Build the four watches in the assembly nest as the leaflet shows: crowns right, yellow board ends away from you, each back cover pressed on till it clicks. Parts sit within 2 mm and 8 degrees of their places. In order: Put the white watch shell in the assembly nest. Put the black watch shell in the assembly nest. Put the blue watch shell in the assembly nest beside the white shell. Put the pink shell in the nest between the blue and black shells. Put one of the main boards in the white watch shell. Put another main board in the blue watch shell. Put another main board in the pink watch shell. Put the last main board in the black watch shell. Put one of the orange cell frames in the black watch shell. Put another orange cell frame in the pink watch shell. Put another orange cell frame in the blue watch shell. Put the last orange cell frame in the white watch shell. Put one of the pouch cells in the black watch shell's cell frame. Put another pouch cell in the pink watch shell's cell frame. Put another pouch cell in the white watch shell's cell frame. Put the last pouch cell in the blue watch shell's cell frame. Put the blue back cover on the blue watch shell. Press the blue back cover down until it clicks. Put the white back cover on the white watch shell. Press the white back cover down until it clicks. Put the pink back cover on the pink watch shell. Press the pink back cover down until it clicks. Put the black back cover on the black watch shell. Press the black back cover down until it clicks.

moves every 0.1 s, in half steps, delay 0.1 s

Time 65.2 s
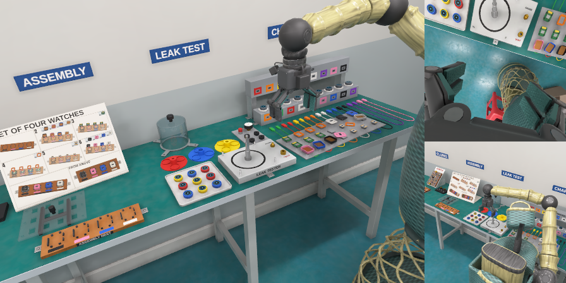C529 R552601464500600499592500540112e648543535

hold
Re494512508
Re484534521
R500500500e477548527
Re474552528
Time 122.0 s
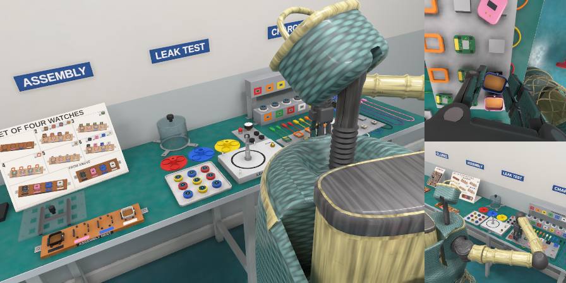C529 R590657520500600499521499402045e701606476

R411480508500514500500
R398474507499516502500
R392474506500516500500
R389480507500516500500
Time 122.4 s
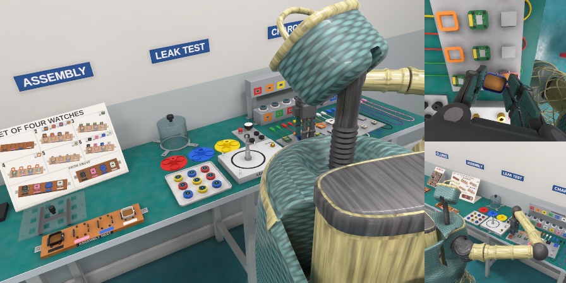C529 R572653522500600499511499401045e683599490

R389488507502516501500e407480557
R389494507501516503500e404488553
R388498509501516503500e402486548
R388498509502518501500e400484543
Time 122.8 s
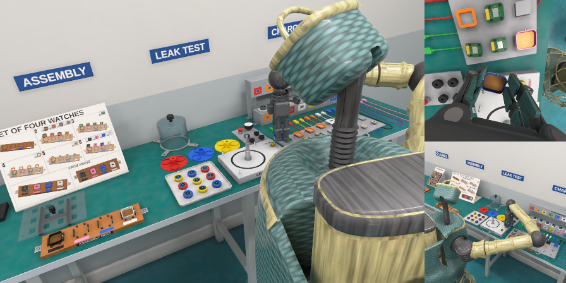C529 R545650525501600499498499400045e662595502

R389498507502518501500e398486538
R392498506499516502500e400488532
R398498507499516502500e407490526
R412498507502514501500e417492520
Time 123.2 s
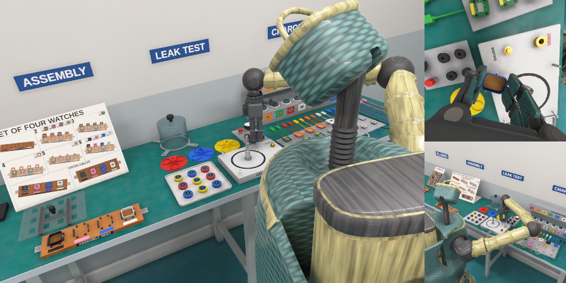C529 R524650526501600498486498401045e640592509

R437500505502510501500
R463502503
R486500502501502503500
hold
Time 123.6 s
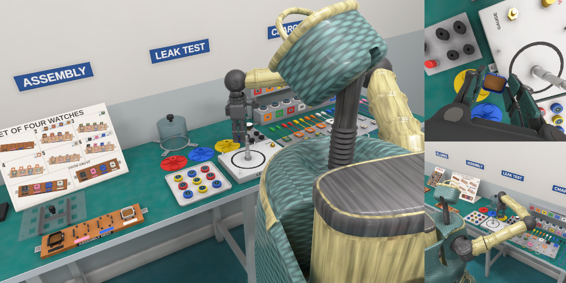C529 R512650527500600499480499402045e631591511

hold
hold
hold
R504500502
hold
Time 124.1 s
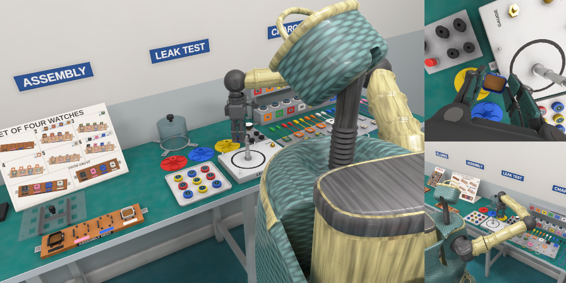C529 R512650527500600499480499402045e631592511

hold
hold
R498500499
B500500505
B500500515
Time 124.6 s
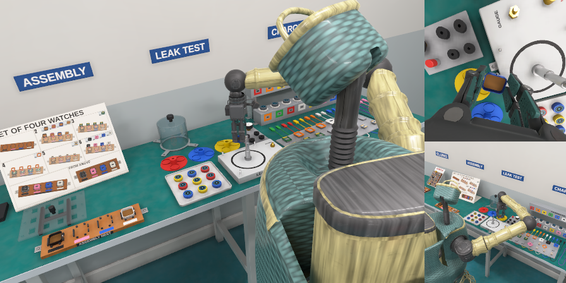C529 R513650527500600499480499402045e631592511

B500500528
R496500500 B500500539
B500500548
R496500498 B500500557
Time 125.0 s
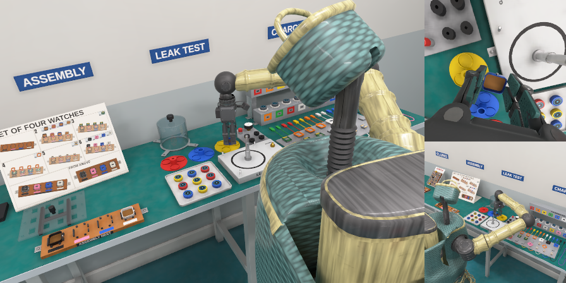C529 R497650523500600499489499401045e613592519

B500500565
B500500571
R498498499 B500500576
B500500577
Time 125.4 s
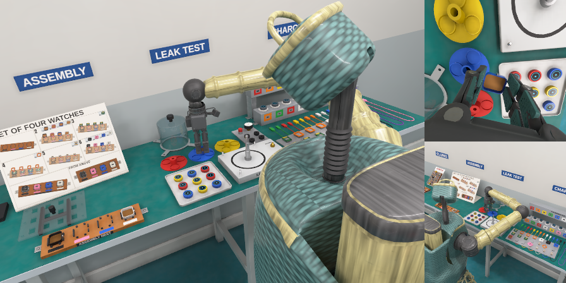C529 R461650505500600499512499401045e579591527

B500500578
B500500578
B500500575
B500500570
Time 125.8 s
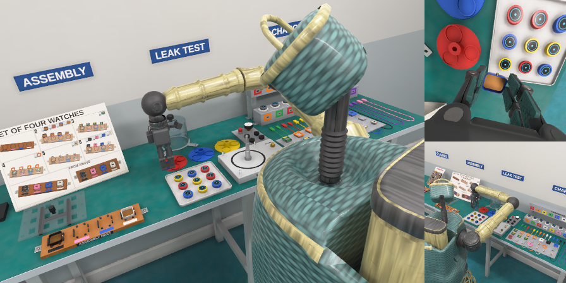C529 R434650483501600499532499405045e540591528

B500500564
B500500557
R502500501 B500500548
B500500538
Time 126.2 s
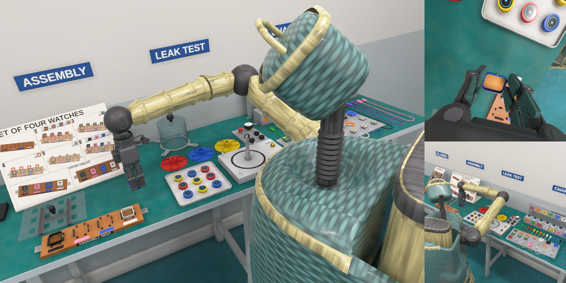C529 R414650458501600499549499413045e511591523

B500500527
R502500501 B500500515
R503500503
R503498503
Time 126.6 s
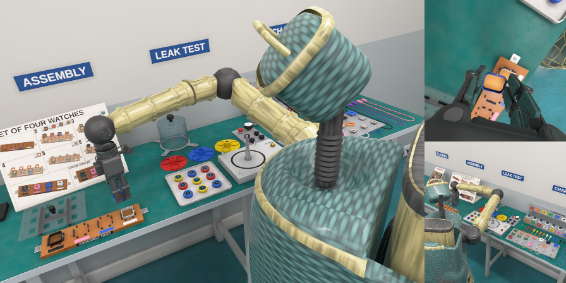C529 R408650448501600499555499417045e503591521

hold
hold
R486508483500506500500
R470518465500514500500
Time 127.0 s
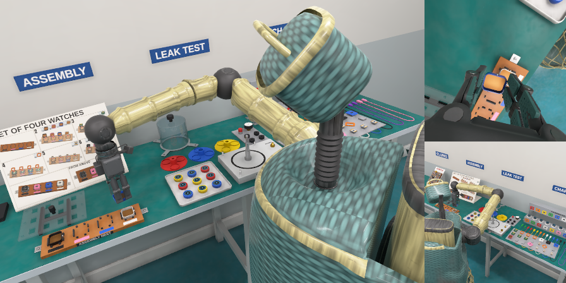C529 R408650449500600499555499416045e502592520

R455532445500520500500
R449540438500522500500
R460536452500516500500
R477522472499510502500
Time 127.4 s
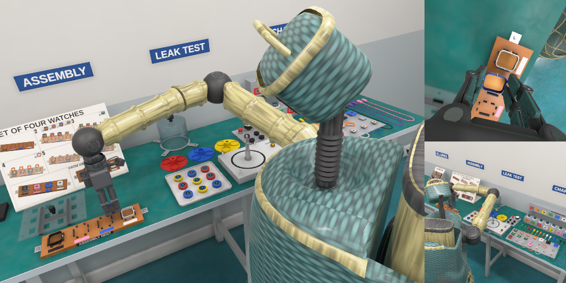C529 R398657437501600499542499409045e490593511

R491508490
hold
R499500497
hold
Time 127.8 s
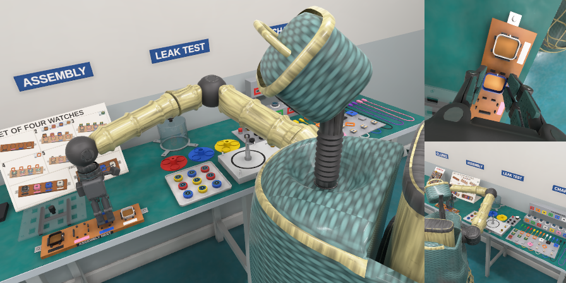C529 R396659435500600499540499408045e489594511

hold
hold
R501504498
R500510500
R500512500
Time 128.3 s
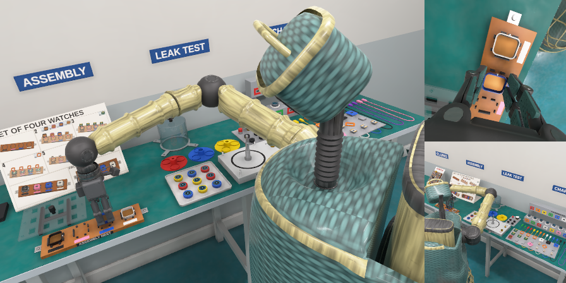C529 R396660435500600499540499408045e489594511

R500510500
R501508498
hold
R500502500
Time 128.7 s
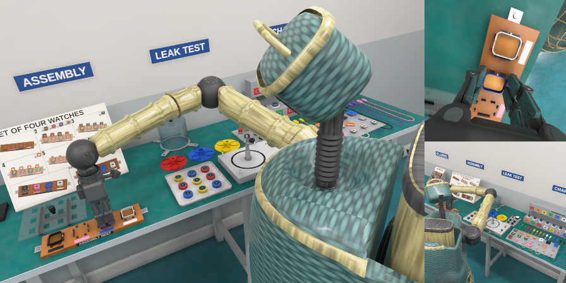C529 R396662435500600499540499408045e489595511

hold
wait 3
R499500497
Re495506498
R499500497
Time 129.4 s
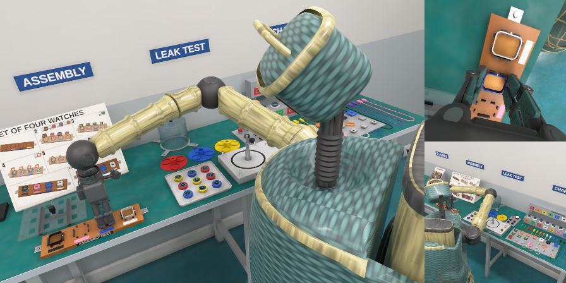C529 R396662435500600499540499408045e488595511

hold
hold
R499500497502500501510
R499500497502500501506
hold
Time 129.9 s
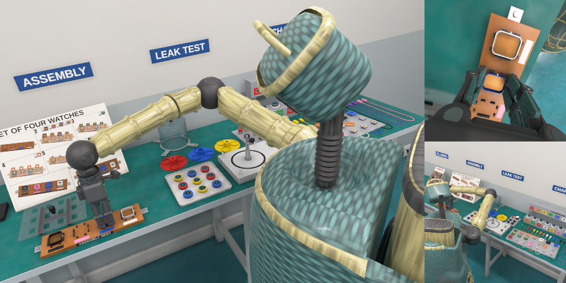C529 R396662434500600499540499408054e488595510

hold
hold
hold
R505486504500496500500
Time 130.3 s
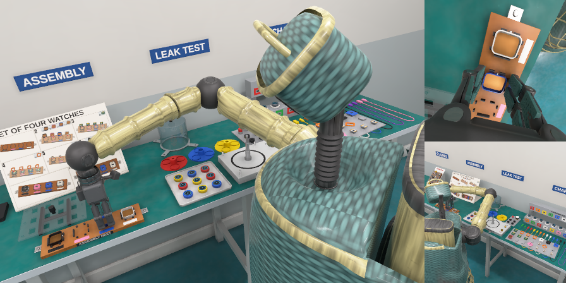C529 R396662434500600500540499408052e488595510

R512476512500490500500
R525472528500476500500
R540476544500460500495e546504540
R553470559502444501500e562506552
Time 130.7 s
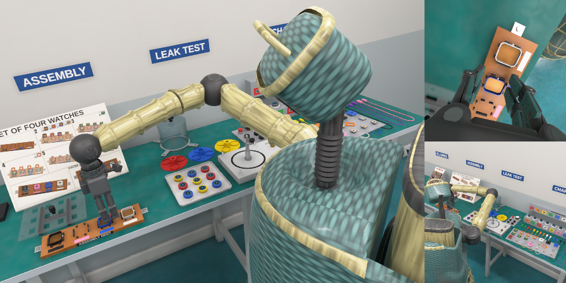C529 R403656442500600500560500420046e494594515

R561464569502436501500
R564474572502432501500
R566490573504432502500
R567496576504432502500
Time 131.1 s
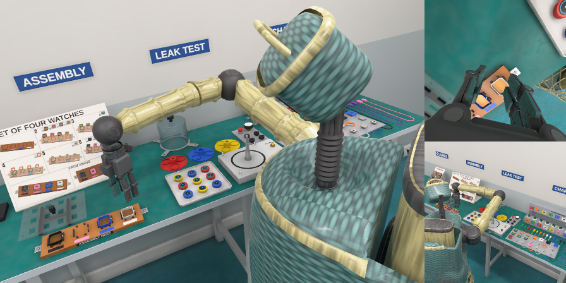C529 R415652456498600501589502454047e512595527

R567494576503432499500e587522550
R567494576504430500500e587524545
R565498575504432500500e589524542
R561498569504436500500
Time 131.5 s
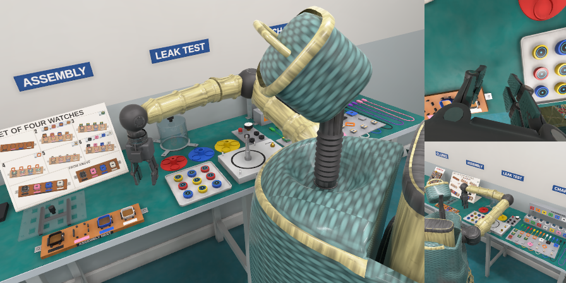C529 R431651474496600501599504510047e531600538

R554500561504444500500
R538500543503460499500
R522500523503476499500
R509500510503490499500
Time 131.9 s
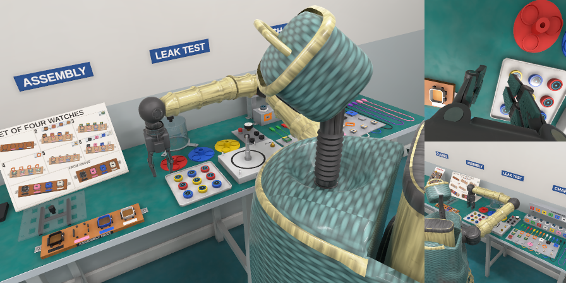C529 R439651482495600502594504535047e544602542

hold
hold
hold
B500500498
B500500490
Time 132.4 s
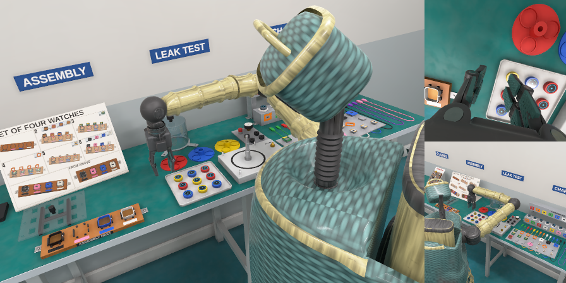C529 R439651482495600502593504536047e545602542

B500500479
B500500467
R502500501 B500500456
B500500447
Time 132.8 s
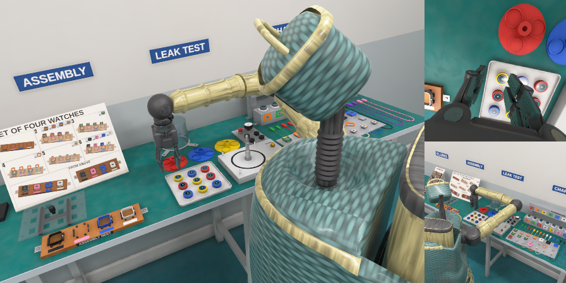C529 R448651491495600503596504529047e561602542

B500500439
R503498499 B500500432
B500500426
R502498501 B500500423
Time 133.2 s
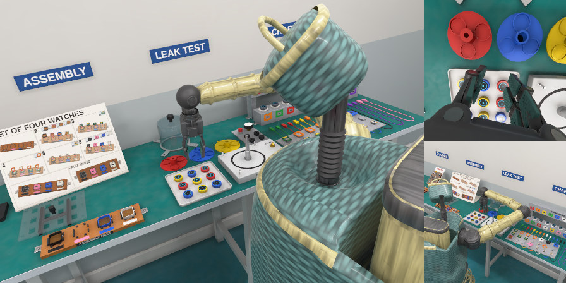C529 R475651509496600504599504510047e598602537

B500500422
B500500422
B500500424
B500500427
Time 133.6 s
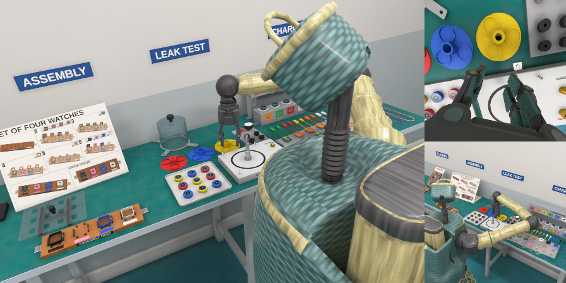C529 R517651525497600504599504484047e638602522

B500500433
R498500499 B500500440
B500500448
R496500498 B500500457
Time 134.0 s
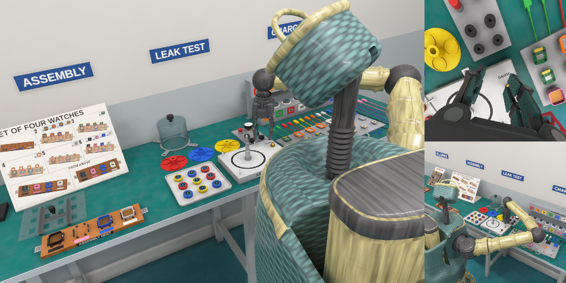C529 R544651529498600505594504467047e665602504

B500500468
B500500480
R497500501 B500500491
R496500500
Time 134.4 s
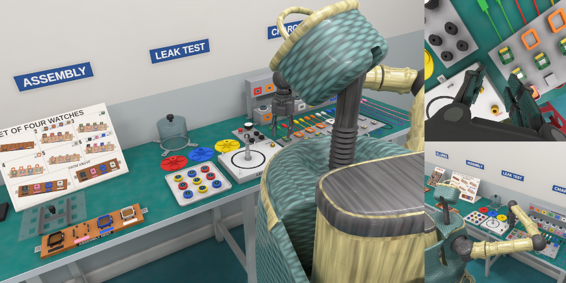C529 R558651529498600505591504459047e675602497

hold
hold
hold
R504500495500492500500
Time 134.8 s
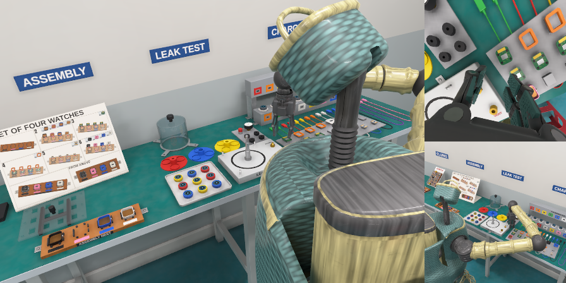C529 R558651529498600505591504459047e674602497

R511500490500484500500
R521502483501474498500
R527504479501466498500
R529504478501464498500
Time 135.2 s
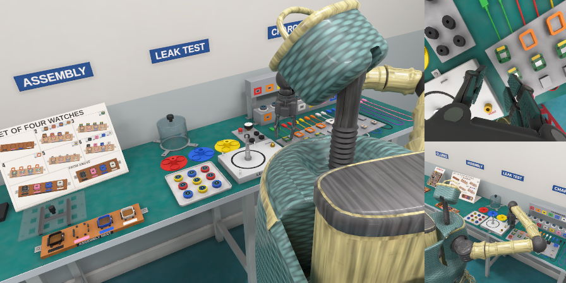C529 R562652526498600505597503477047e679603494

R530506476499464497500
R530508476499462497500
R530508476501462498500e530518481
R530508476501464498500
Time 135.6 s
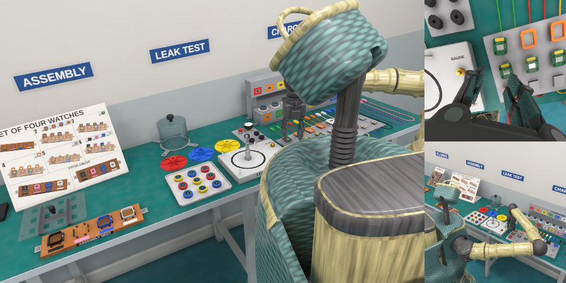C529 R568653521498600505600502501047e686605490

R530512476499464497500
R528512477499464497500
R528512477501464498500
R527512479501466498500
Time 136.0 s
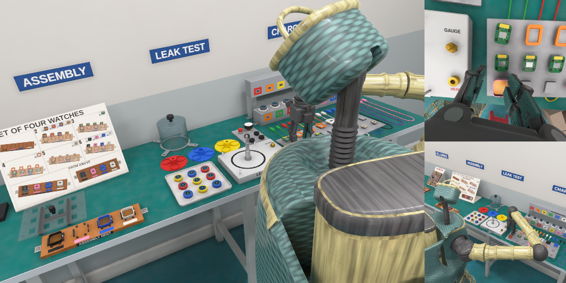C529 R575656516497600505595501532047e692608485

R523512482499470497500
R516508489498480499500
R510504493500488500500
hold
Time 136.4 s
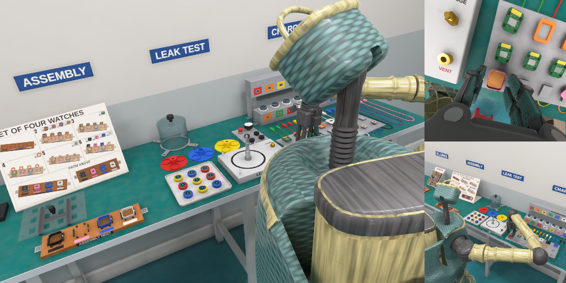C529 R579658513497600504589501546047e696609482

hold
R498500499
hold
hold
R499508502497502497500
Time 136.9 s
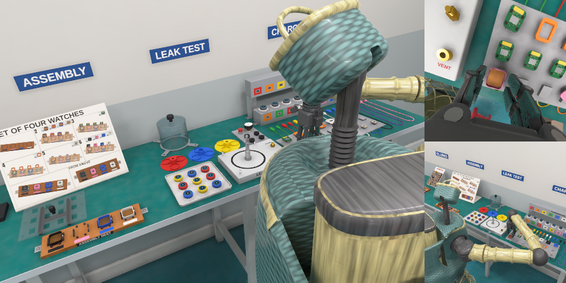C529 R579658513497600504588500548047e696609481

R499514502494502495500e488512512
R497516501494502495500e488510512
R500514500497502497500
R500508500
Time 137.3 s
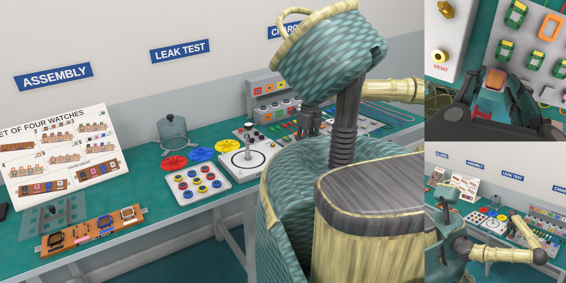C529 R579661513500600501589499546047e694611484

hold
R498502499
R498500499500500500488
hold
